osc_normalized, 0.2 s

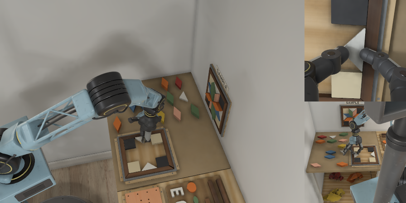R 641 8 41, -23 7 -97, 32 95 -1, 15, tips 0 -22 176, 30 111 168, 0 17 178, -30 111 167. Base. Camera 255 -829 1376, 31 58 -76, 86 -51 -4

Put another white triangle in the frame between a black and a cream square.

[0.000, 0.000, 0.000, 0.000, 0.000, 0.000, 0.79, 0.000, -0.024, 0.004, 0.000, 0.056, -0.040, 0.000, 0.041, 0.007, 0.000, 0.054, -0.038, 0.000, 0.000, 0.000]
